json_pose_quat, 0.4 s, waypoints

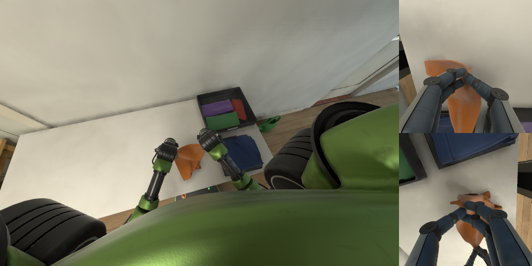R 363 -119 196, 0 4 -100, -98 17 1, 0, tips 0 -7 143, 12 6 147, -12 -2 144. L 374 69 161, 0 0 -100, 100 -8 0, 0, tips 0 7 146, 12 -7 147, -12 -7 147. Base. Camera 91 -16 955, 42 -11 -90, -26 -97 0
{"right": {"position": [0.363, -0.119, 0.196], "rotation": [0.014, -0.642, 0.766, 0.016], "gripper": 0.000, "thumb": [0.000, -0.007, 0.143], "index": [0.012, 0.006, 0.147], "middle": [-0.012, -0.002, 0.144]}, "left": {"position": [0.374, 0.069, 0.161], "rotation": [0.002, 0.733, 0.680, -0.001], "gripper": 0.000, "thumb": [0.000, 0.007, 0.146], "index": [0.012, -0.007, 0.147], "middle": [-0.012, -0.007, 0.147]}, "base": [0.000, 0.000, 0.000]}

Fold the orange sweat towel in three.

{"right": {"position": [0.402, -0.113, 0.253], "rotation": [0.007, -0.660, 0.751, 0.007], "thumb": [0.000, 0.012, 0.133], "index": [0.012, -0.013, 0.137], "middle": [-0.012, -0.014, 0.137]}, "left": {"position": [0.408, 0.087, 0.237], "rotation": [0.001, 0.708, 0.706, -0.001], "thumb": [0.000, -0.018, 0.132], "index": [0.012, 0.012, 0.138], "middle": [-0.012, 0.012, 0.137]}}
